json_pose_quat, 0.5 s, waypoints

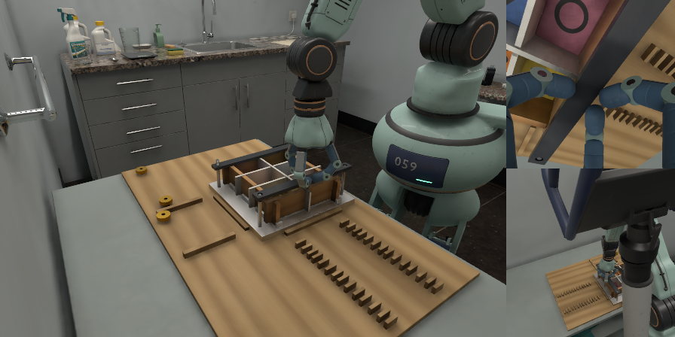R 382 -115 96, 2 7 -100, 25 96 8, 20, tips 0 -23 133, 11 11 129, -11 11 129. Base. Camera 900 217 446, -64 -61 -46, -69 73 -1
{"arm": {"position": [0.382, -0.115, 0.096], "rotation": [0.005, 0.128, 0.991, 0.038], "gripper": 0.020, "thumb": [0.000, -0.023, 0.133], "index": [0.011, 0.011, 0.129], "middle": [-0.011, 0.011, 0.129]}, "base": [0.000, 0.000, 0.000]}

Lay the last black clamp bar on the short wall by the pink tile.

{"arm": {"position": [0.383, -0.115, 0.081], "rotation": [0.002, 0.133, 0.991, 0.034], "gripper": 0.005, "thumb": [0.000, -0.015, 0.128], "index": [0.008, 0.005, 0.126], "middle": [-0.008, 0.005, 0.126]}}
